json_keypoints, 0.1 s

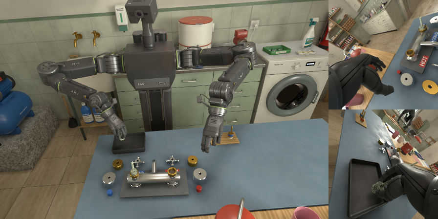R 385 -159 77, 0 0 -100, 66 75 0, 18, tips 12 22 104, 19 52 105, 6 51 105, -8 36 47, -18 35 43. L 592 215 187, 0 1 -100, -90 44 0, 51, tips 12 -8 105, 20 -71 105, 5 -71 105, -9 -34 55, -18 -33 50. Base. Camera 1136 67 735, -82 -1 -57, 3 100 -6
{"right": {"points": [385.2, -159.0, 196.8, 373.0, -172.8, 76.7, 397.8, -144.4, 76.8], "thumb": [12.3, 21.6, 104.2], "index": [19.0, 52.4, 105.3], "middle": [5.5, 51.4, 105.1], "ring": [-8.3, 36.2, 47.1], "little": [-18.2, 34.7, 42.6]}, "left": {"points": [592.6, 214.6, 307.3, 560.6, 230.8, 187.4, 624.4, 199.8, 187.2], "thumb": [12.2, -7.5, 104.6], "index": [20.3, -71.3, 105.5], "middle": [5.1, -70.9, 105.5], "ring": [-8.5, -34.1, 55.4], "little": [-18.1, -33.1, 49.8]}, "base": [0.0, 0.0, 0.000]}

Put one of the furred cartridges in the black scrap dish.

{"right": {"points": [386.2, -159.2, 191.2, 379.1, -167.1, 71.2, 393.7, -150.3, 71.3], "thumb": [15.4, 48.3, 94.2], "index": [18.0, 37.5, 99.3], "middle": [4.1, 39.6, 99.2], "ring": [-8.4, 36.4, 47.1], "little": [-17.6, 33.9, 43.2]}, "left": {"points": [592.3, 214.6, 307.5, 560.2, 230.8, 187.6, 624.4, 199.6, 187.4], "thumb": [12.3, -7.6, 104.6], "index": [20.3, -71.5, 105.4], "middle": [5.1, -71.1, 105.5], "little": [-17.9, -33.1, 49.9]}, "base": [0.1, 0.0, 0.000]}
